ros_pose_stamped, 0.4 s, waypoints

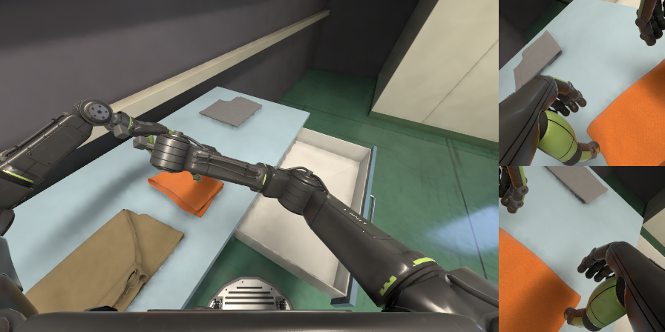R 449 152 956, 5 8 -100, 95 -32 2, 54, tips 15 12 124, 21 81 125, 4 81 125, -13 82 122, -27 83 110. L 539 303 955, -5 -8 -100, -73 68 -2, 53, tips 15 -13 124, 21 -81 125, 4 -81 125, -13 -81 122, -28 -83 109. Base. Head 0 49. Camera 102 4 1377, 66 0 -75, 0 -100 0
right_pose: {position: {x: 0.4492, y: 0.1517, z: 0.9559}, orientation: {x: -0.811, y: -0.583, z: -0.043, w: 0.016}}
right_gripper: {position: 0.0535}
right_thumb: {thumb_x: 0.0145, thumb_y: 0.0125, thumb_z: 0.1243}
right_index: {index_x: 0.0209, index_y: 0.0812, index_z: 0.1253}
right_middle: {middle_x: 0.0035, middle_y: 0.0808, middle_z: 0.1253}
right_ring: {ring_x: -0.0126, ring_y: 0.0817, ring_z: 0.1217}
right_little: {little_x: -0.0271, little_y: 0.0834, little_z: 0.1096}
left_pose: {position: {x: 0.5389, y: 0.3032, z: 0.9550}, orientation: {x: 0.399, y: -0.916, z: 0.025, w: 0.038}}
left_gripper: {position: 0.0533}
left_thumb: {thumb_x: 0.0147, thumb_y: -0.0126, thumb_z: 0.1242}
left_index: {index_x: 0.0214, index_y: -0.0809, index_z: 0.1250}
left_middle: {middle_x: 0.0040, middle_y: -0.0810, middle_z: 0.1252}
left_ring: {ring_x: -0.0126, ring_y: -0.0813, ring_z: 0.1215}
left_little: {little_x: -0.0277, little_y: -0.0834, little_z: 0.1094}
base: {forward: 0.0000, left: 0.0000, turn_left: 0.000}
head: {pan: 0.001, tilt: 0.850}

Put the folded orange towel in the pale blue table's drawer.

right_pose: {position: {x: 0.4527, y: 0.1491, z: 0.9492}, orientation: {x: -0.811, y: -0.583, z: -0.042, w: 0.022}}
right_gripper: {position: 0.0461}
right_thumb: {thumb_x: 0.0155, thumb_y: 0.0196, thumb_z: 0.1243}
right_index: {index_x: 0.0209, index_y: 0.0781, index_z: 0.1253}
right_middle: {middle_x: 0.0035, middle_y: 0.0798, middle_z: 0.1253}
right_ring: {ring_x: -0.0126, ring_y: 0.0802, ring_z: 0.1217}
right_little: {little_x: -0.0271, little_y: 0.0814, little_z: 0.1097}
left_pose: {position: {x: 0.5416, y: 0.2990, z: 0.9487}, orientation: {x: 0.400, y: -0.916, z: 0.023, w: 0.039}}
left_gripper: {position: 0.0498}
left_thumb: {thumb_x: 0.0147, thumb_y: -0.0146, thumb_z: 0.1242}
left_index: {index_x: 0.0214, index_y: -0.0799, index_z: 0.1250}
left_middle: {middle_x: 0.0040, middle_y: -0.0795, middle_z: 0.1252}
left_ring: {ring_x: -0.0126, ring_y: -0.0803, ring_z: 0.1215}
left_little: {little_x: -0.0277, little_y: -0.0814, little_z: 0.1094}
base: {forward: -0.0001, left: 0.0000, turn_left: 0.000}
head: {pan: 0.003, tilt: 0.850}
